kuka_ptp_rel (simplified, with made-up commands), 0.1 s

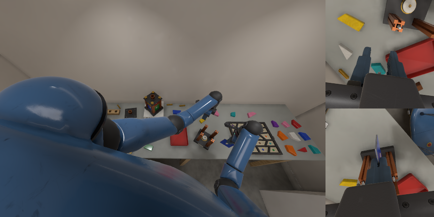R joints 3 14 99 0 -114 93, 509 -236 220, -1 0 -100, -100 9 1, 2. L joints -24 41 54 3 -94 -71, 618 -34 217, 0 -5 -100, -100 9 -1, 31. Torso joints 831. Base. Camera 92 34 945, 48 29 -83, 51 -86 0

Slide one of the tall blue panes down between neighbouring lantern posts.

R: PTP_REL {A1 -0.66, A2 3.50, A3 -3.15, A4 0.03, A5 -0.35, A6 0.67}
R: GRIP(0.5)
L: PTP_REL {A1 1.31, A2 -2.80, A3 3.54, A4 0.01, A5 -0.80, A6 -1.28}
L: GRIP(28.5)
